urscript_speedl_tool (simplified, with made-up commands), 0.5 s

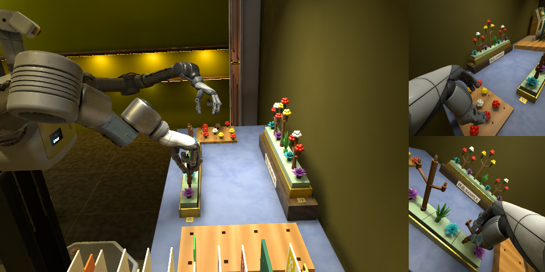R -74 474 784, 7 100 -2, 99 -6 11, 3, tips 17 42 134, 26 62 135, 6 60 135, -11 46 61. L -12 475 1296, -9 90 -42, -91 9 40, 62, tips 12 -12 134, 25 -89 136, 7 -90 135, -11 -44 71. Base. Camera 586, -2 42 91, 100 5 0

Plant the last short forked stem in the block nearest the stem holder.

right: speedl(in_tool([0.002, -0.003, 0.040, 0.00, 0.00, 0.00]), a=5)
right: rq_move(255)
right: set_thumb([-0.001, 0.000, 0.002])
right: set_index([0.000, 0.000, 0.000])
right: set_middle([0.000, 0.000, 0.000])
right: set_ring([0.000, 0.000, 0.000])
left: speedl(in_tool([0.000, 0.000, 0.000, 0.00, 0.00, 0.00]), a=5)
left: rq_move(103)
left: set_thumb([0.000, 0.000, 0.000])
left: set_index([0.000, 0.000, 0.000])
left: set_middle([0.000, 0.000, 0.000])
left: set_ring([0.000, 0.000, 0.000])
set_base([0.000, 0.000, 0.000])
